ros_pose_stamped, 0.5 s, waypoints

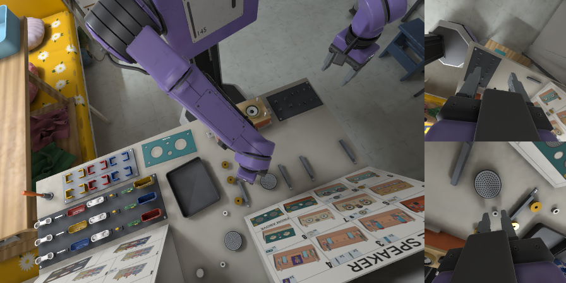R 545 -175 32, 0 0 -100, 54 -84 0, 26. L 465 198 141, 0 0 -100, 100 5 0, 63. Base. Camera 643 -291 685, -36 11 -93, 54 83 -11
right_pose: {position: {x: 0.5455, y: -0.1748, z: 0.0323}, orientation: {x: 0.960, y: 0.279, z: 0.000, w: 0.001}}
right_gripper: {position: 0.0265}
left_pose: {position: {x: 0.4655, y: 0.1978, z: 0.1414}, orientation: {x: -0.691, y: -0.723, z: 0.001, w: 0.000}}
left_gripper: {position: 0.0630}
base: {forward: 0.0000, left: 0.0000, turn_left: 0.000}

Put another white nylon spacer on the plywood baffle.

right_pose: {position: {x: 0.5456, y: -0.1752, z: 0.0153}, orientation: {x: 0.960, y: 0.279, z: 0.001, w: 0.001}}
left_pose: {position: {x: 0.4656, y: 0.1979, z: 0.1413}, orientation: {x: -0.691, y: -0.723, z: 0.001, w: 0.000}}
